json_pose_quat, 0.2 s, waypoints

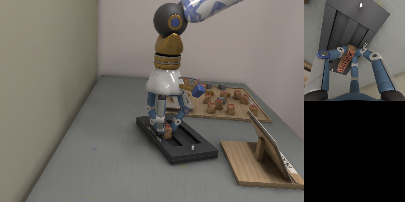R 649 92 41, 0 -1 -100, 95 32 -1, 15, tips 0 -27 147, 9 5 147, -7 5 147. Base. Camera 694 803 347, -2 -95 -32, -100 0 6
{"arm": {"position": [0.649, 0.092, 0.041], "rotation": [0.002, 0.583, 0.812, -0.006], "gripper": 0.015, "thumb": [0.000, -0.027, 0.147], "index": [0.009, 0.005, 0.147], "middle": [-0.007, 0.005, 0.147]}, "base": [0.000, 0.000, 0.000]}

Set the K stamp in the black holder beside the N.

{"arm": {"position": [0.649, 0.091, 0.040], "gripper": 0.000, "thumb": [0.000, -0.019, 0.144], "index": [0.007, 0.000, 0.145], "middle": [-0.004, 0.001, 0.145]}}
